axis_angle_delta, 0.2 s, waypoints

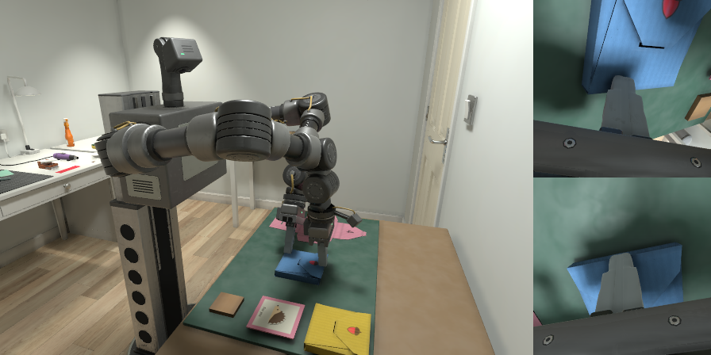R 558 -134 44, 6 0 -100, 1 -100 0, 0. L 455 -104 42, 0 -49 -87, 1 -87 49, 0. Base. Camera 673 -869 521, -33 89 -32, 94 34 -1

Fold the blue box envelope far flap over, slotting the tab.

right position: 0.1 0.0 -0.2; rotation: 0.26 0.96 0.11 0.1
left position: 0.1 0.1 -0.6; rotation: 0.95 0.23 0.19 0.5; gripper: 0.0
base: 0.0 0.0 0.0
